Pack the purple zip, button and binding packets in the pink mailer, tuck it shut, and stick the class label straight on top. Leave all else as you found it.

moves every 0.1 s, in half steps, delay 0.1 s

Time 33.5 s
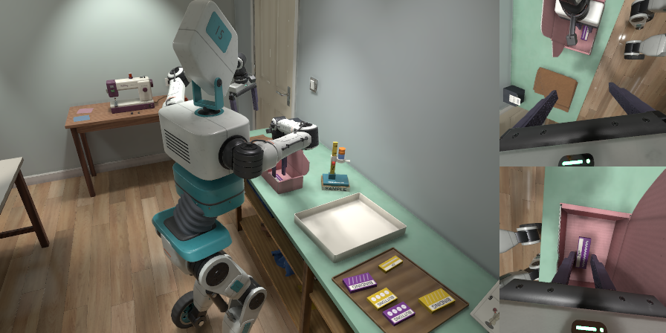C530 R527720610500600500592500538040e546636539 L491656647511599511433516428128e413611653

R519452436500518500500e550458446 Le502500501
R526472417500524500500
R530484404499528502500
R534494396497530501500
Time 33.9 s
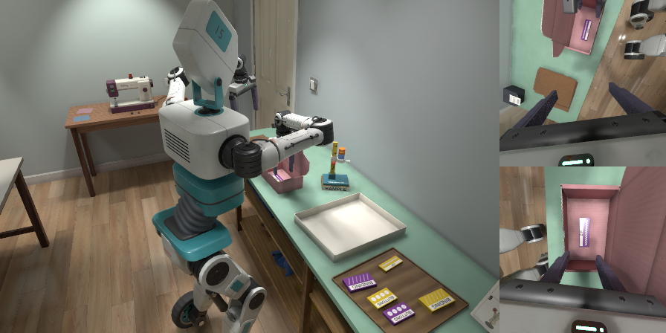C530 R532708595500600501597499524065e556628527 L491656647511599511433516428128e413611653

R537496394497530501500
R537498394497530501500
R539500395497530501500
R541502395497532501500
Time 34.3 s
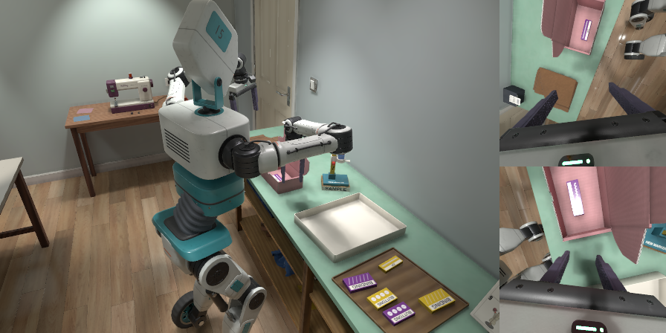C530 R540707572500600501600500501065e567625506 L491656646511599511433516428128e413611653

R541502395499532502500
R539500395500530500500e506494385
R541500395498530499500e496492387
R540500397497530501500
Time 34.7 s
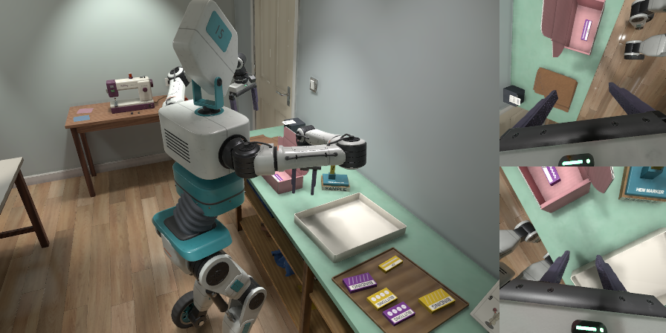C530 R549707549500600501598500478065e570624481 L491656646511599511433516428128e413611653

R540500397497530501500
R541500395498528499500
R539500395498530499500
R541500395497530501500
